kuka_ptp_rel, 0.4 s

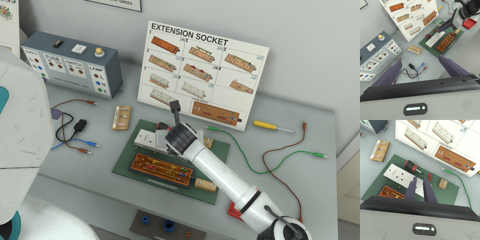R joints 72 44 -75 113 -126 72 46, 550 -115 69, 54 23 -81, 39 -92 0, 22. L joints 63 61 -21 133 -88 97 26, 413 204 266, 52 -39 -76, -61 -80 0, 128. Torso joints 338. Camera 51 -293 821, 59 21 -78, 36 -93 3

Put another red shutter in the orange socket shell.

R: PTP_REL {A1 -1.09, A2 0.83, A3 0.69, A4 -13.48, A5 9.94, A6 -11.14, A7 -23.48}
L: PTP_REL {A1 -0.04, A2 0.06, A3 0.06, A4 0.04, A5 0.04, A6 -0.03, A7 0.00}
